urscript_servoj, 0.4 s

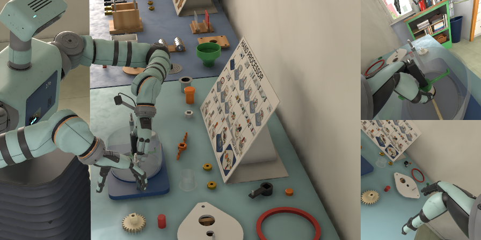R joints 99 99 -67 102 128 -76 25, 541 -348 231, 0 0 -100, 91 42 0, 81, tips 13 -10 103, 18 89 104, 3 89 105. L joints 77 50 -56 119 95 -68 57, 432 -14 63, -28 -21 -94, -62 79 1, 41, tips 12 -13 105, 20 -65 105, 6 -66 105. Torso joints 155. Base. Camera 1019 -1280 1082, -28 79 -55, 95 31 -4
servoj([1.7310, 1.7295, -1.1619, 1.7775, 2.2274, -1.3276, 0.4442]) # right
rq_move(0) # right
set_thumb([0.013, -0.010, 0.103]) # right
set_index([0.018, 0.089, 0.104]) # right
set_middle([0.003, 0.089, 0.105]) # right
servoj([1.3406, 0.8669, -0.9844, 2.0792, 1.6637, -1.1954, 0.9910]) # left
rq_move(127) # left
set_thumb([0.012, -0.013, 0.105]) # left
set_index([0.020, -0.065, 0.105]) # left
set_middle([0.006, -0.066, 0.105]) # left
set_torso([0.155])
set_base([0.000, 0.000, 0.0000])

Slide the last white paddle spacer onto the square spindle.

servoj([1.4564, 0.9030, -0.9519, 2.0844, 1.8001, -1.2440, 1.0345]) # left
set_thumb([0.013, -0.012, 0.104]) # left
set_index([0.019, -0.065, 0.105]) # left
set_middle([0.006, -0.067, 0.105]) # left
set_base([0.000, 0.000, -0.0001])
